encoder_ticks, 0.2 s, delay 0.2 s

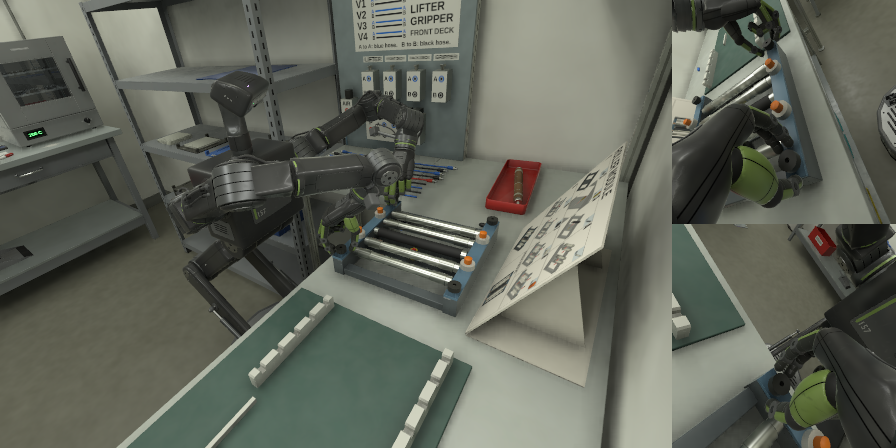R joints 118 9 -113 73 -39 115 31, 415 -77 70, 0 0 -100, -88 -47 0, 33, tips 15 23 125, 24 71 125, 6 71 125, -10 40 65, -22 40 58. L joints 129 60 -118 107 134 -63 -43, 414 198 71, -1 0 -100, -18 98 0, 33, tips 15 -23 124, 24 -71 125, 6 -71 125, -10 -41 65, -22 -40 58. Torso joints 255. Base. Camera 838 -599 552, -54 66 -52, 81 58 -11
3393,2148,760,2882,1599,3354,2404,33,15,23,125,24,71,125,6,71,125,-10,40,65,-22,40,58,3520,2732,703,3267,3571,1334,1559,33,15,-23,124,24,-71,125,6,-71,125,-10,-41,65,-22,-40,58,255,0,0,2048

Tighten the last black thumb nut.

3484,2115,737,3049,1390,3314,1942,33,15,23,125,24,72,126,6,71,125,-10,40,66,-21,39,59,3694,2751,561,3439,3266,1480,2192,33,15,-22,124,24,-71,125,6,-71,125,-10,-41,66,-21,-40,59,254,0,0,2048
